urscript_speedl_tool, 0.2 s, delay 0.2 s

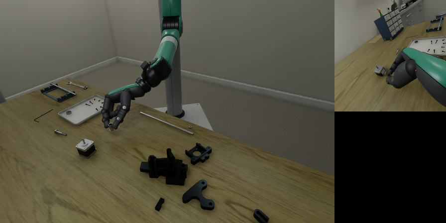R -221 406 580, -21 58 -79, -95 5 29, 0, tips 21 44 153, 24 74 155, 9 55 80. Camera 467, -4 54 84, 100 7 0

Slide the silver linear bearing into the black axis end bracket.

speedl(in_tool([0.077, -0.186, 0.020, 0.00, 0.00, 0.00]), a=5)
rq_move(255)
set_thumb([0.000, 0.000, 0.000])
set_index([0.000, 0.000, 0.000])
set_middle([0.000, 0.000, 0.000])
